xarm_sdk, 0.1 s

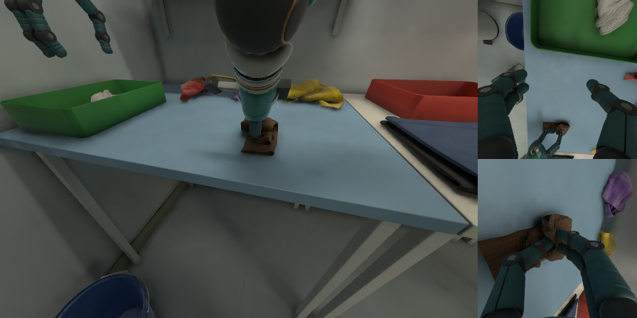R 488 -185 40, 62 -34 -70, 61 -35 71, 1, tips 0 -14 145, 12 5 147, -12 4 148. L 640 126 176, 1 0 -100, 87 -50 0, 90, tips 0 54 145, 12 -53 147, -12 -53 147. Base. Head -20 35. Camera 182 -30 176, 77 -28 -58, -34 -94 0
right.set_servo_cartesian([488.4, -185.3, 40.0, 134.7, -0.4, 60.9])
right.set_gripper_position(8)
right.move_thumb(0.0, -13.8, 145.3)
right.move_index(11.5, 4.7, 147.4)
right.move_middle(-11.5, 4.2, 147.7)
left.set_servo_cartesian([640.2, 125.7, 175.7, 179.7, -0.3, 60.3])
left.set_gripper_position(605)
left.move_thumb(0.0, 54.1, 145.4)
left.move_index(11.5, -53.0, 146.8)
left.move_middle(-11.5, -52.5, 146.6)
base.move(0.0, 0.0, 0.0)
head.move(-20.0, 35.5)

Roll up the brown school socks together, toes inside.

right.set_servo_cartesian([486.1, -183.8, 37.6, 133.9, -0.5, 61.8])
right.set_gripper_position(0)
right.move_thumb(0.0, -7.5, 142.9)
right.move_index(11.5, -1.8, 144.3)
right.move_middle(-11.5, -2.7, 144.5)
left.set_servo_cartesian([640.1, 125.5, 175.6, 179.7, -0.3, 60.3])
left.set_gripper_position(608)
left.move_thumb(0.0, 54.4, 145.4)
left.move_index(11.5, -53.5, 146.7)
left.move_middle(-11.5, -52.9, 146.6)
base.move(0.1, 0.0, 0.0)
